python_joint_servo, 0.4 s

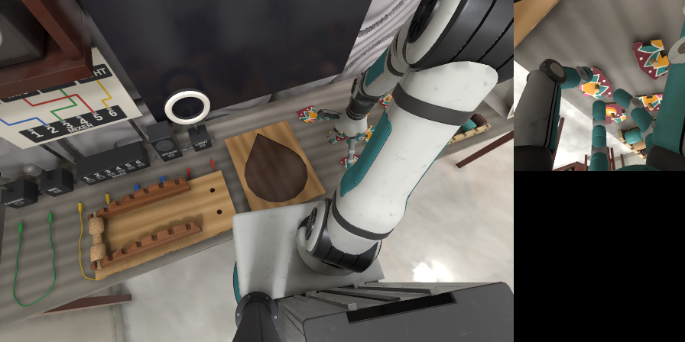R joints 28 18 129 -5 31 54, 417 -203 140, 1 -6 -100, 21 -98 6, 36, tips 0 -26 147, 112 -37 130, 15 21 147, -16 21 147, -111 -36 131. Torso joints 679. Base. Camera 2 176 844, 43 -7 -90, -16 -99 0
arm.servo_j([0.492, 0.316, 2.250, -0.085, 0.537, 0.943])
arm.gripper.move(0.036)
arm.move_thumb(0.000, -0.026, 0.147)
arm.move_index(0.112, -0.037, 0.130)
arm.move_middle(0.015, 0.021, 0.147)
arm.move_ring(-0.016, 0.021, 0.147)
arm.move_little(-0.111, -0.036, 0.131)
torso.move(0.679)
base.move(0.000, 0.000, 0.000)

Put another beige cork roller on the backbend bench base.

arm.servo_j([0.669, 0.447, 2.043, -0.091, 0.599, 0.767])
arm.move_index(0.114, -0.037, 0.129)
arm.move_ring(-0.016, 0.022, 0.147)
arm.move_little(-0.114, -0.037, 0.128)
